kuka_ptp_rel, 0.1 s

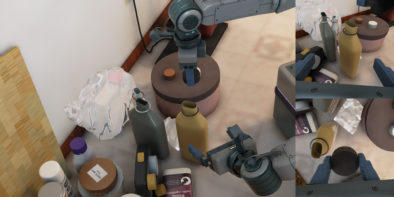R joints 10 0 87 0 -97 -155, 519 -241 314, 0 0 -100, -42 -91 0, 48. L joints 15 -8 50 -116 67 -112, 545 -41 260, 16 -90 -41, -99 -14 -7, 110. Torso joints 401. Camera 783 556 1110, -11 -69 -72, -94 30 -15

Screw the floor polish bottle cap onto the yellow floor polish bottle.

R: PTP_REL {A1 0.31, A2 -1.27, A3 -0.64, A4 -1.26, A5 0.33, A6 -2.24}
R: GRIP(38.2)
